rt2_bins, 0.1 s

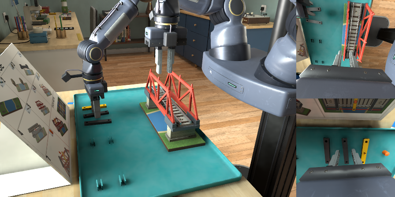R 612 -117 19, 0 0 -100, 10 -99 0, 38. L 412 39 214, 1 0 -100, -100 0 -1, 22. Base. Camera 667 700 444, -27 -87 -42, -96 29 1

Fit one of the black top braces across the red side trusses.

0 128 128 128 128 128 128 255 127 147 129 128 128 128 203 128 128 128
